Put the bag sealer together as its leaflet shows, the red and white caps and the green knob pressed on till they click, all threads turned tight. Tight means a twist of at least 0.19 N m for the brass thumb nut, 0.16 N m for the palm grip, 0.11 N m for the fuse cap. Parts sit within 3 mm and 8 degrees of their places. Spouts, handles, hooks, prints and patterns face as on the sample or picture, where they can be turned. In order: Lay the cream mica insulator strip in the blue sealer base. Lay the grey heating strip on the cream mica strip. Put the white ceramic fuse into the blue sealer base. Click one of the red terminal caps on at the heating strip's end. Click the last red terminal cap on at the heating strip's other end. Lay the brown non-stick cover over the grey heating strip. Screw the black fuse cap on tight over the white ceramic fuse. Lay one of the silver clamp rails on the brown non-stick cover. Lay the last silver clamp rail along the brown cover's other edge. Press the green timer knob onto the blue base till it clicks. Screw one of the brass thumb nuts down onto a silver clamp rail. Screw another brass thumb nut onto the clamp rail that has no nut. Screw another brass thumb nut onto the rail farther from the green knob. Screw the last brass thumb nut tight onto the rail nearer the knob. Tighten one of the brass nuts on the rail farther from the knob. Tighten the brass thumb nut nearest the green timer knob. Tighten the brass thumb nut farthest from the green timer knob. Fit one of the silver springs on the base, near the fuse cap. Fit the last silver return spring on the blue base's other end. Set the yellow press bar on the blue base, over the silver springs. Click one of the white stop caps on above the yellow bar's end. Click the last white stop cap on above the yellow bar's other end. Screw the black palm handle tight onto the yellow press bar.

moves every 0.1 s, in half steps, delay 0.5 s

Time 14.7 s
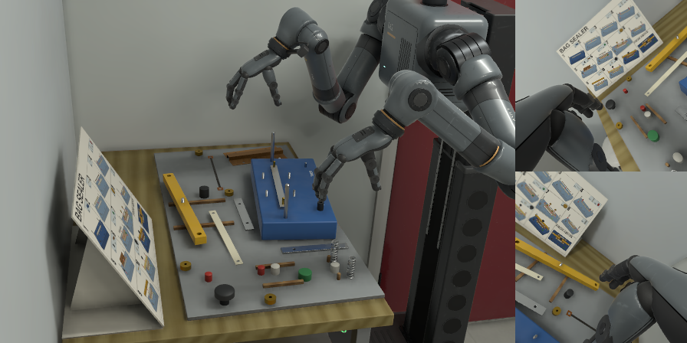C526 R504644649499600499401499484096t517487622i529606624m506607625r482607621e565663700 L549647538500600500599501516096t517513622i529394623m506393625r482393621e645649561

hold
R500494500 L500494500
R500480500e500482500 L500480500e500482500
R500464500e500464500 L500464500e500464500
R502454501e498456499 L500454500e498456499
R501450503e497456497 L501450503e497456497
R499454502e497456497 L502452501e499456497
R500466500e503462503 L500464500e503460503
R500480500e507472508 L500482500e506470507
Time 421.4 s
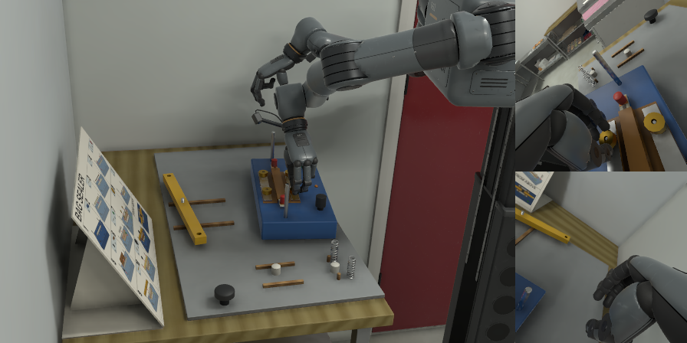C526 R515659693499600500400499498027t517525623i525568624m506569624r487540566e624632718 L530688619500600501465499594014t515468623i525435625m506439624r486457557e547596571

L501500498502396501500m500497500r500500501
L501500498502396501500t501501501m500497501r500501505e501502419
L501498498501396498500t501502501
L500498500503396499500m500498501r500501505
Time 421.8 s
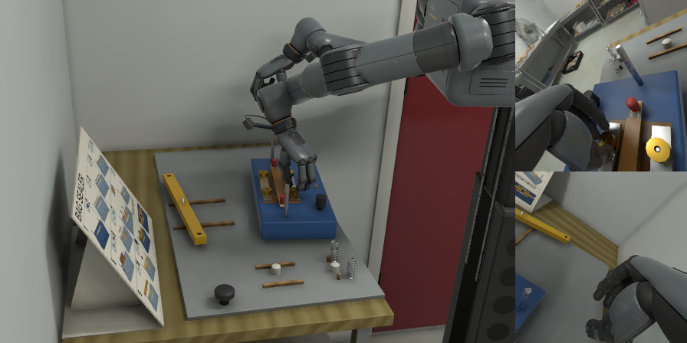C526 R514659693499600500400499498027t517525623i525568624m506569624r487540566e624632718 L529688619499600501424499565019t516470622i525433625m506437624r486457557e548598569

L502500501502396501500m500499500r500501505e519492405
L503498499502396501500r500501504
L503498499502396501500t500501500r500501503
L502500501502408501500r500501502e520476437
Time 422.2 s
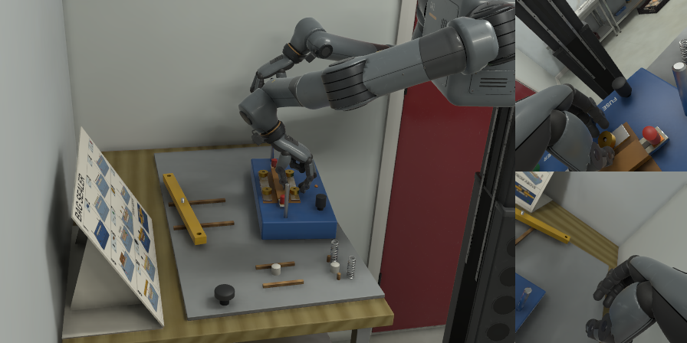C526 R514659693499600500400499498027t517525623i525568624m506569624r487540566e624632718 L529688618498600500402498481024t516473623i526431625m506433624r487458559e548600550

L502500501502424501500
L504500502503434499500e522502462
L505500504503436499500e545544454
L505500502502434501500
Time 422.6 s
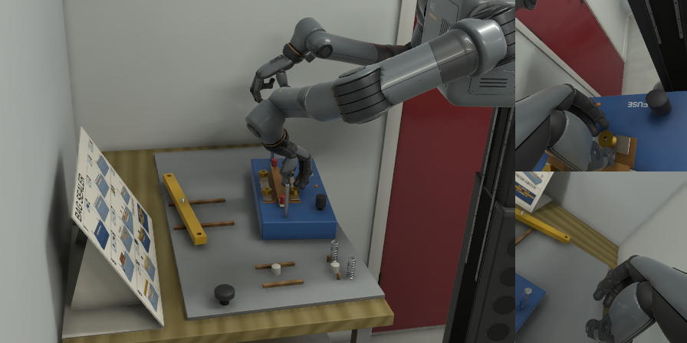C526 R514659693499600500400499498027t517525623i525568624m506569624r487540566e624632718 L529688618498600499436498423026t516474623i526431625m506432625r487459565e551599535

L504498502501432503500
L502502501501448503500
L500510500501476503500
L499512502
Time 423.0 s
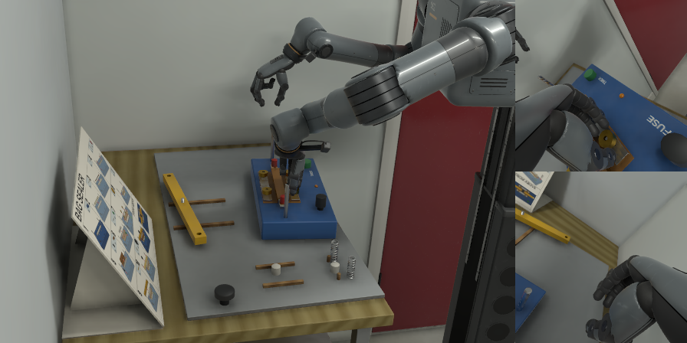C526 R514659693499600500400499498027t517525623i525568624m506569624r487540566e624632718 L529688618499600498492498400027t516475623i526431625m506432625r487460567e556596523

hold
hold
Lm500499500
L501500498
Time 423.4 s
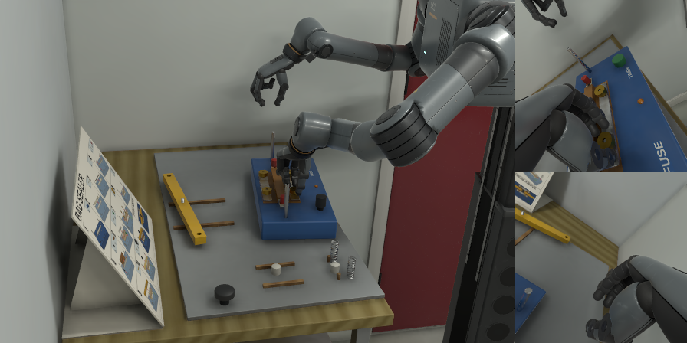C526 R515659693499600500400499498027t517525623i525568624m506569624r487540566e624632718 L530688618500600499537499407027t516475623i526431625m506432625r487460567e568611517

hold
hold
L498502499
hold
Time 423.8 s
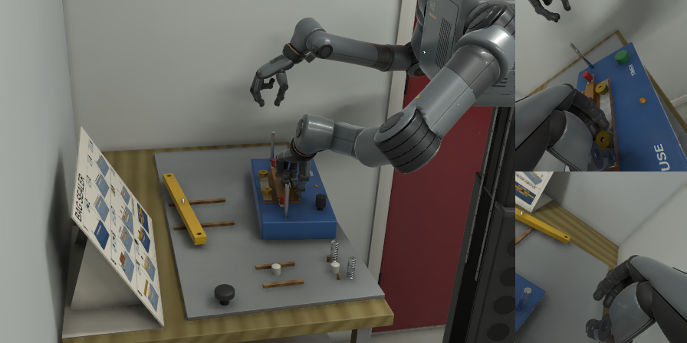C526 R514659693499600500400499498027t517525623i525568624m506569624r487540566e624632718 L530689619499600499540499408027t516475623i526431625m506432624r487460567e570613517

hold
Lt501497500i500504500m500502501
Lt501495500i499506500m500504501
Lm500504500
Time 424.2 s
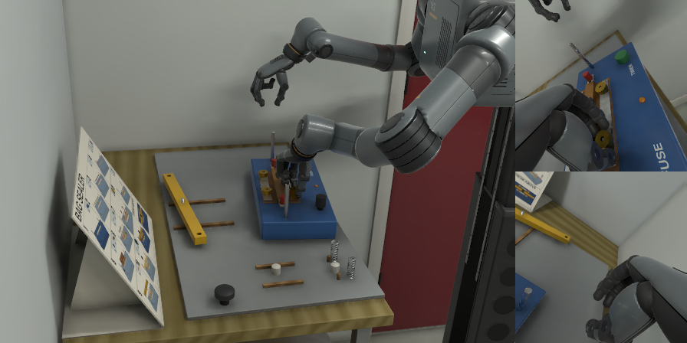C526 R514659693499600500400499498027t517525623i525568624m506569624r487540566e624632718 L530689618499600499539499408027t516475623i526431625m506432624r487460567e570613517

L501500498501502498500t500496500i499506500m500505500
Lt500501500i500501500m500506500
L500500500500504500500t500499500i500503499m500501500
L500502500500516500500t501483495i499510496m500507496r500500499
L501502498500528500500t504467487i499518494m500514493r500500497
